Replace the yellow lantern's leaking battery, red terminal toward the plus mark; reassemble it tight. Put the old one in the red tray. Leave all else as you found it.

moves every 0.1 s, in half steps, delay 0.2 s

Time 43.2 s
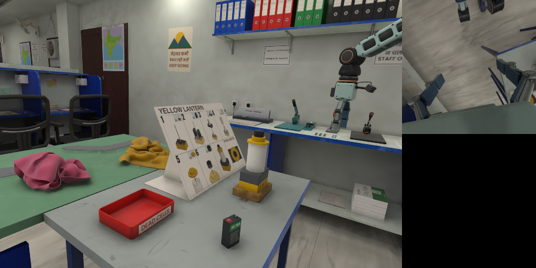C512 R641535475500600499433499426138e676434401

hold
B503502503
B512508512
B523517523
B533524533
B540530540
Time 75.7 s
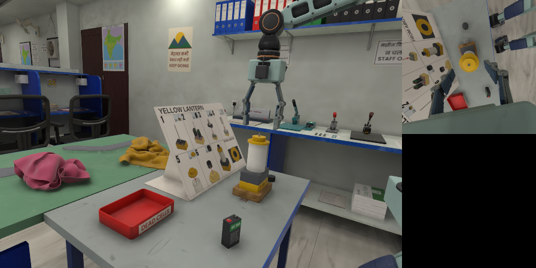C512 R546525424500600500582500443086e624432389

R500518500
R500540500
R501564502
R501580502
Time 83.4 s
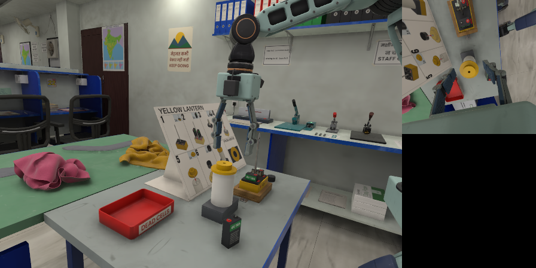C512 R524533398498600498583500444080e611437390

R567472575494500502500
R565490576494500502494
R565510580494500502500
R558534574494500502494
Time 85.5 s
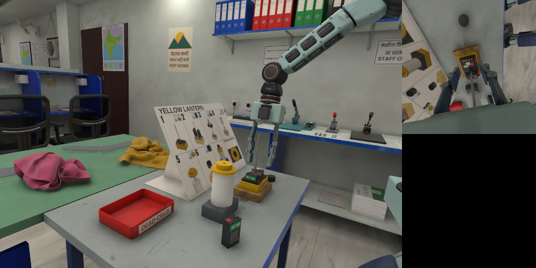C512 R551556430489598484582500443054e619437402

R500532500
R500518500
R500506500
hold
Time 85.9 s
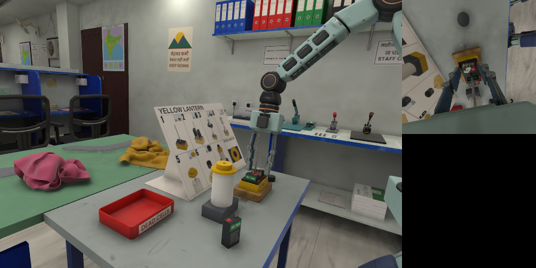C512 R551564430489598483582500443050e616439405

R500500500500500500460
R500500500500500500460
R500500500500500500460
R500500500500500500460
R500500500500500500490
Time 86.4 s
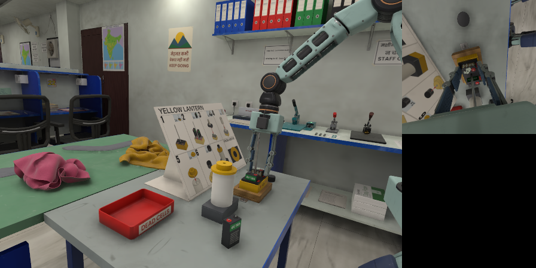C512 R551564430489598484582500443042e616439406

R500500500500500500490
R500500500500500500490
hold
hold
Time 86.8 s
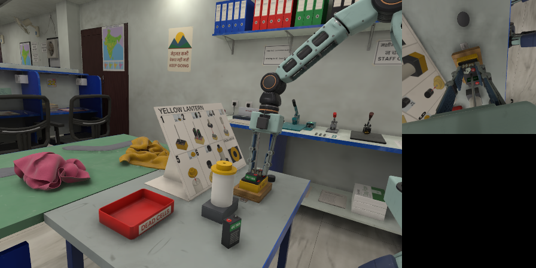C512 R551564430489598484582500443035e616439406

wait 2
R500482500
R500464500
R500448500
R500442500
R498450505500502500500
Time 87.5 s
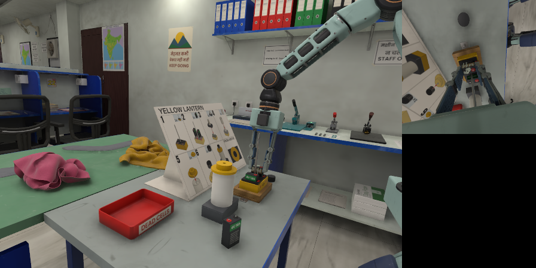C512 R551560430489598484582500443035e617438404

R492468514500504500500
R478478532500508500500
R464476546499510498500
R442468543500514500500
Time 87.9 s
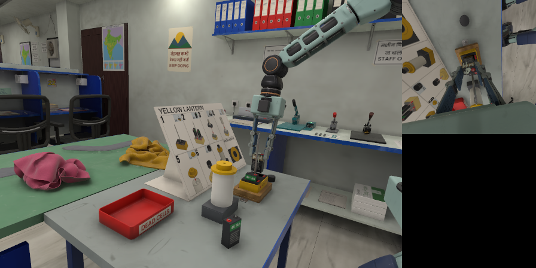C512 R550550432488598484581500441035e620436400

R423462527502516499500
R412462495503518501500
R409466468501520502500
R416474446501518502500
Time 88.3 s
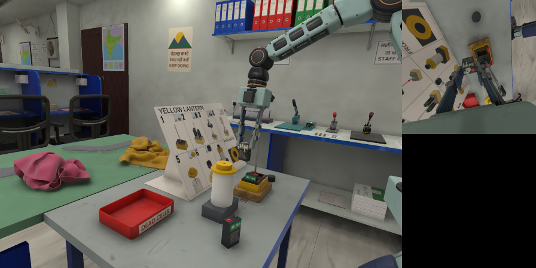C512 R538543440488598485575499434035e613440406

R421480433501516502500
R426486428501516502500
R429492424501514502500
R431498424501512502500
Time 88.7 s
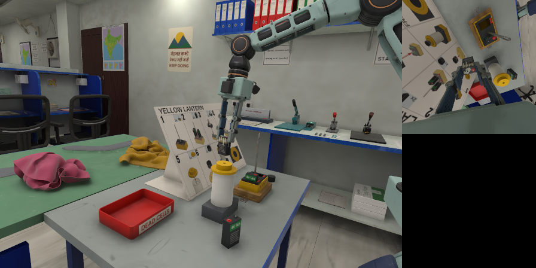C512 R519537430486598488565500424035e605443403

R432502421499514503500
R432506421499514503500
R431510424499512503500
R429514424499512503500
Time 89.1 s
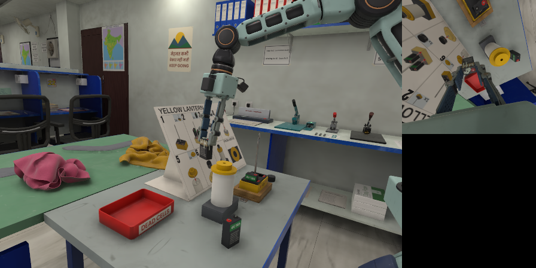C512 R503537413485598490556500417035e597446398

R427520427500512500500
R426526429501510502500
R427532436499510503500
R423538444499512503500
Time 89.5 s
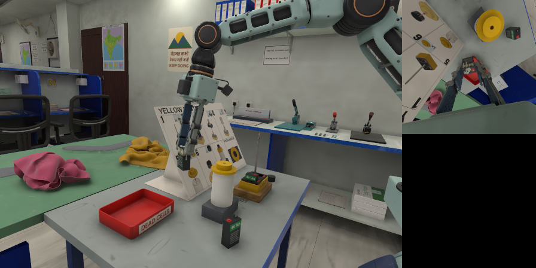C512 R486541394484598491547500412035e581456390

R423546454499512503500
R437544468499508503500
R451536484500508504500
R470526494
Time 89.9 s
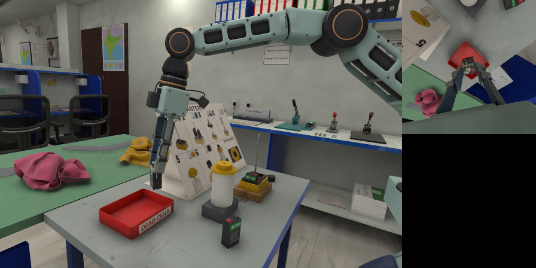C512 R471549383483598492541499409035e570468385

R483516500501504502500
R492508501
R497504499500502500500
hold
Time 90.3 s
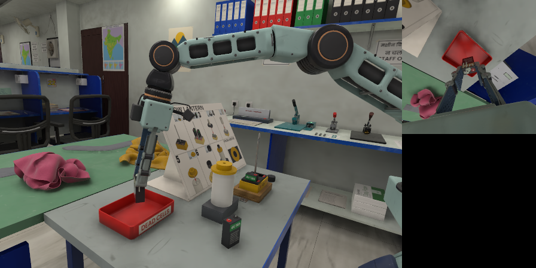C512 R464555381482598493537500407035e564477383

R500500500
hold
hold
R500514500
R500528500
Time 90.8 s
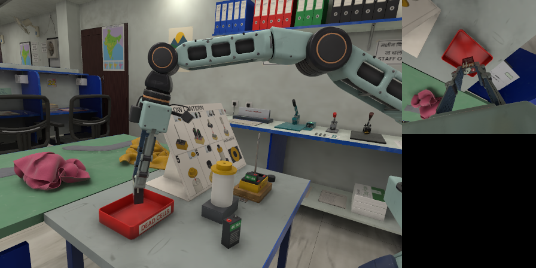C512 R463556381482598493536500407035e564478383

R500538500
R500538500
R500530500
R500518500
